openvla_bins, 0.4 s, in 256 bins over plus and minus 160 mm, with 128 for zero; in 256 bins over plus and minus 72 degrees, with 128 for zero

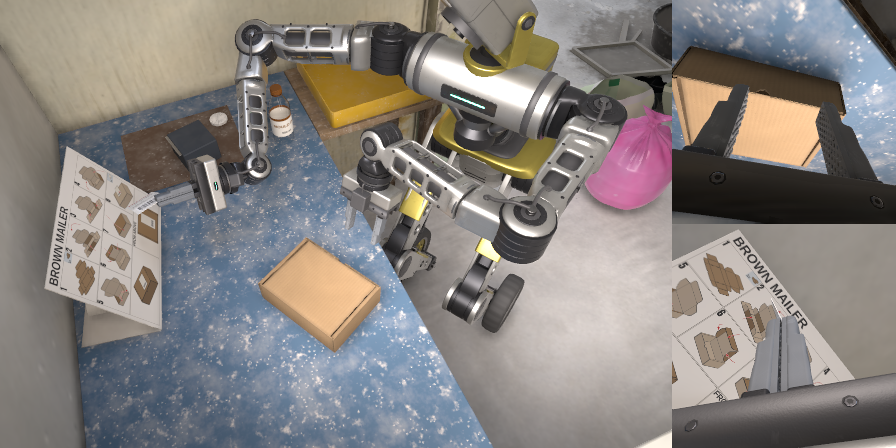R -348 -49 1033, -82 34 -46, -13 -89 -44, 0. L 55 13 1057, -13 77 62, 78 47 -41, 55. Base. Camera 975, -5 -61 -79

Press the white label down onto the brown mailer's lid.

216 180 95 129 92 77 0 126 139 119 131 128 129 105 128 128 128
